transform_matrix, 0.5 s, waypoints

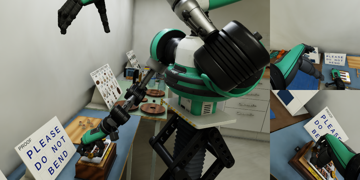R 430 -24 95, 1 -11 -99, 97 -26 4, 10, tips 18 29 107, 18 63 108, 6 45 63, -10 43 56, -22 42 51. L 453 84 596, 0 -35 -94, -100 0 0, 96, tips 15 12 123, 21 -106 124, 4 -106 125, -13 -107 122, -28 -104 102. Base. Camera 524 677 611, -34 -89 -31, -94 34 6
right matrix: 0.259 0.966 0.010 0.430 0.960 -0.256 -0.115 -0.024 -0.109 0.039 -0.993 0.095; gripper: 0.010; thumb: 0.018 0.029 0.107; index: 0.018 0.063 0.108; middle: 0.006 0.045 0.063; ring: -0.010 0.043 0.056; little: -0.022 0.042 0.051
left matrix: -0.002 -1.000 -0.003 0.453 -0.937 0.003 -0.349 0.084 0.349 0.002 -0.937 0.596; gripper: 0.096; thumb: 0.015 0.012 0.123; index: 0.021 -0.106 0.124; middle: 0.004 -0.106 0.125; ring: -0.013 -0.107 0.122; little: -0.028 -0.104 0.102
base: 0.000 0.000 0.000

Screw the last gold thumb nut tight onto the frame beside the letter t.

right matrix: 0.260 0.965 0.018 0.429 0.964 -0.259 -0.057 -0.031 -0.050 0.032 -0.998 0.100; gripper: 0.000; thumb: 0.018 0.033 0.105; index: 0.020 0.054 0.104; middle: 0.006 0.045 0.062; ring: -0.011 0.043 0.056; little: -0.021 0.041 0.052
left matrix: -0.002 -1.000 -0.003 0.453 -0.937 0.003 -0.349 0.083 0.349 0.002 -0.937 0.596
